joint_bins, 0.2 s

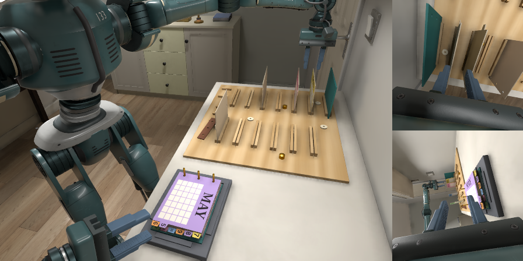R joints 86 59 -125 88 20 51 -48, 480 -182 103, 20 96 -17, 7 -19 -98, 40. L joints 105 58 -120 40 -71 85 91, 501 604 160, 1 -1 -100, -93 -37 0, 32. Torso joints 422. Base. Camera 768 -346 521, -54 62 -56, 78 63 -6

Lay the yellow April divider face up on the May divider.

128 128 128 128 128 128 128 93 121 124 129 119 131 126 123 75 128 128 128 128
